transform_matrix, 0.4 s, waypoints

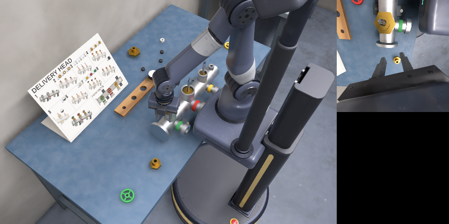R 250 246 1010, 0 -1 -100, -93 -37 0, 40. Base. Camera -166 812 2026, 33 -48 -81, -81 -59 2
matrix: 0.369 -0.929 0.001 0.250 -0.929 -0.369 -0.011 0.246 0.010 0.003 -1.000 1.010; gripper: 0.040
base: 0.000 0.000 0.000

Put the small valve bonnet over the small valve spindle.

matrix: 0.749 -0.663 -0.002 0.227 -0.663 -0.749 -0.006 0.314 0.002 0.006 -1.000 0.951; gripper: 0.041
